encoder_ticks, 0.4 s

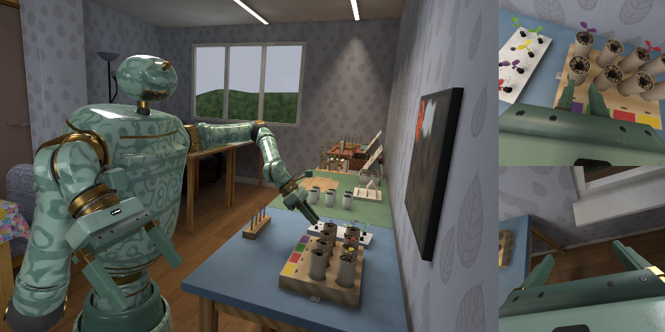R joints 31 31 30 137 150 164 111, 455 -408 242, 71 1 -70, 0 -100 -1, 110. L joints 115 56 -124 119 52 -63 106, 583 272 123, 71 1 -70, 1 -100 0, 26. Torso joints 256. Base. Camera 730 -740 502, -36 91 -20, 93 37 5
2406,2396,2388,3604,3756,3913,3315,110,3359,2686,637,3400,2644,1326,3249,26,256,0,0,2048

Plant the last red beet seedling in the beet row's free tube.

2404,2392,2387,3604,3754,3910,3314,110,3303,2871,653,3426,2577,1369,3168,26,257,0,0,2048
